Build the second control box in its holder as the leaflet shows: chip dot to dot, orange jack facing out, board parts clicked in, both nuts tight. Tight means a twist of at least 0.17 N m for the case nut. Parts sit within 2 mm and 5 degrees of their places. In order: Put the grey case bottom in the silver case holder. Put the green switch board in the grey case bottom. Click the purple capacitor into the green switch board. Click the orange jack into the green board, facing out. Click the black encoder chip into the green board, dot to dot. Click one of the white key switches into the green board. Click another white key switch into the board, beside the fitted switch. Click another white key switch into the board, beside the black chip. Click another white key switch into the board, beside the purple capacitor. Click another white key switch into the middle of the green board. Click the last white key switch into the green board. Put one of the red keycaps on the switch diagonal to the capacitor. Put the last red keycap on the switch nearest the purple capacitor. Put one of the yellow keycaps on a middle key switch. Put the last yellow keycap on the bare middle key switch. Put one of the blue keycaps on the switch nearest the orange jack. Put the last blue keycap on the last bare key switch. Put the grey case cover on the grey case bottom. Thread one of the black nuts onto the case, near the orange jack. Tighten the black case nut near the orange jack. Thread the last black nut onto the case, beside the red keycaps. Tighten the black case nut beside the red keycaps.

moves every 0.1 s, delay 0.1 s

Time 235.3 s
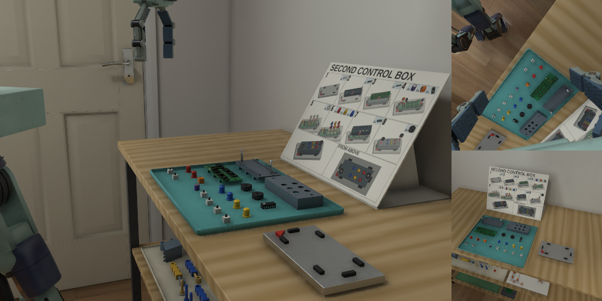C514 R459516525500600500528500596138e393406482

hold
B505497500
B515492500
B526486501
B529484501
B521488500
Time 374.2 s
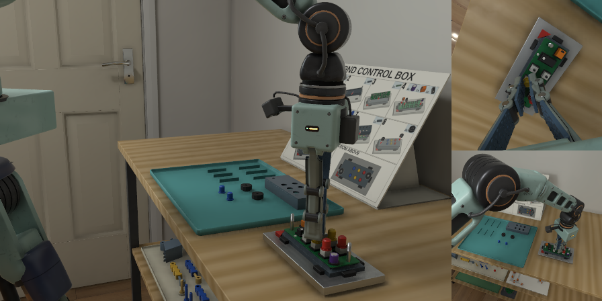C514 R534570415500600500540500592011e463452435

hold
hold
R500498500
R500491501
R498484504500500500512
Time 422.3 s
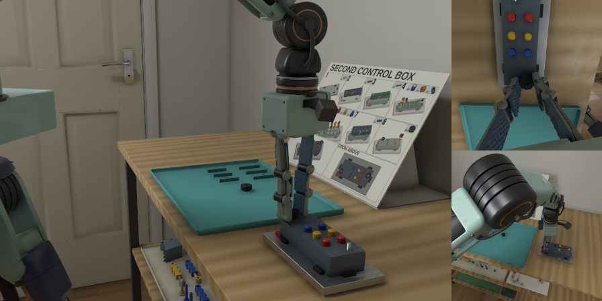C514 R528568432500600500421501439024e455449420

R500501500500542500500
R500501500500552500500
R500501500500553500500
R500501500500553500500
R500501500500554500500
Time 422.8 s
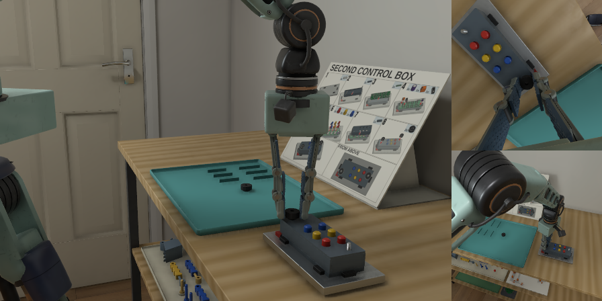C514 R528568432501600500401501516024e456446427

R500501500500553500500
R500501500500554500500
R500501500500554500500
R500501500500553501500
R500501500500554501500
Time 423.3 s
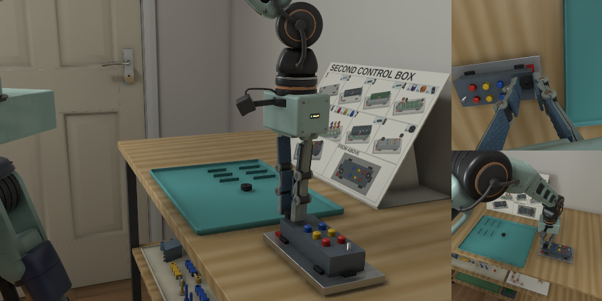C514 R527569432501600500461500592024e458444436

R500501500500553500500
R500501500500553500500
R500501500500553500500
R500501500500553500500
R500501500500554500500
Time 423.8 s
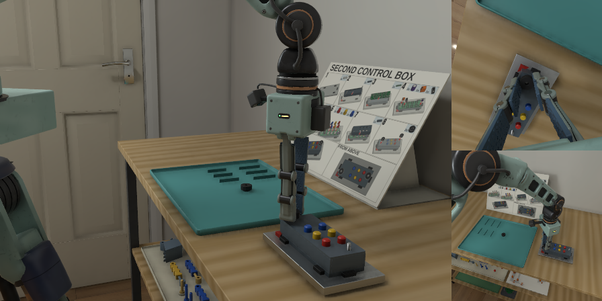C514 R527569432500600500557500582024e460444445

R500501500500554500500
R500501500500552500500
R500501500500553500500
R500501500500553500500
R500501500500554500500
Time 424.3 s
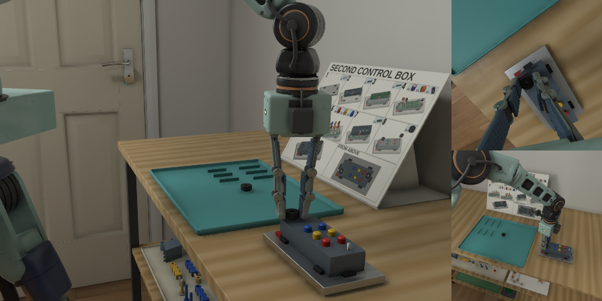C514 R528569432500600500600500495024e461445454

R500501500500553500500
R500501500500553501500
R500501500500553501500
R500501500500554501500
R500501500500554500500
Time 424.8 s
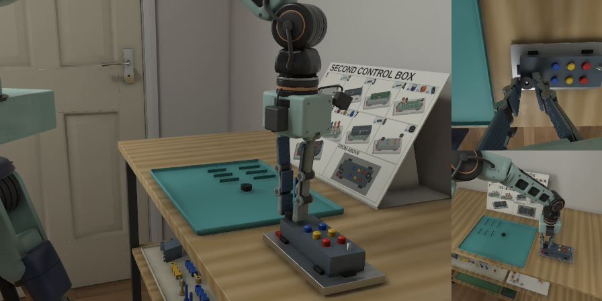C514 R528569432500600500549500413024e463448463

R500501500500554500500
R499501500500549501500
R500501500500530501500
R500500500500511500510
R500500500500502500509
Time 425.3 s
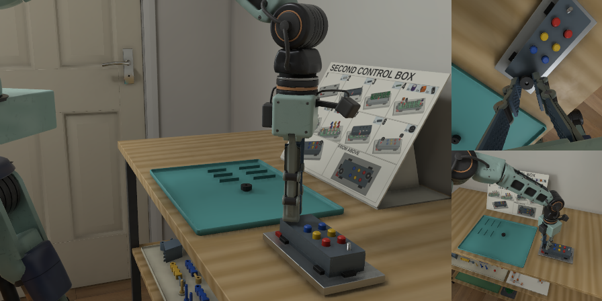C514 R528569432500600500474500404024e464452470

hold
hold
R500500500500496500500
R500500500500477500500
R500500500500457500500
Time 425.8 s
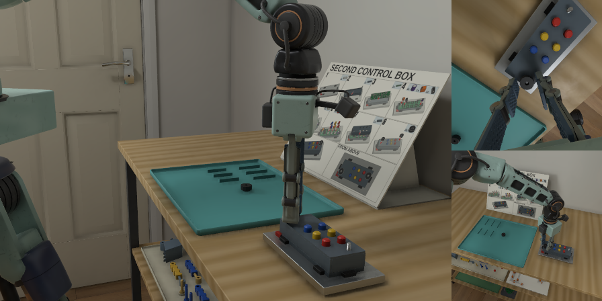C514 R527569432500600500480500402033e464452470

R500500500500449500500e498494489
R500500500500446500500
R500499500500446500500
R500499499500447500500
R500500500500446500500
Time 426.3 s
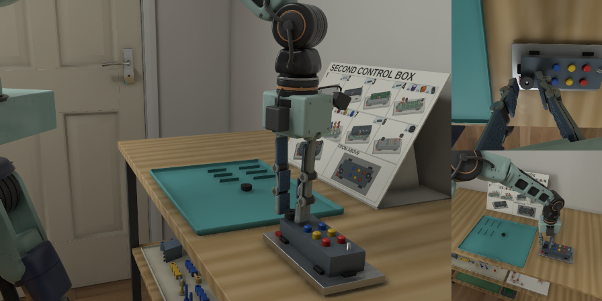C514 R527569432500600500570500428033e463449463

R500500500500447500500
R500500500500447500500
R500500500501446500500
R500500500501447500500
R500500500500447500500
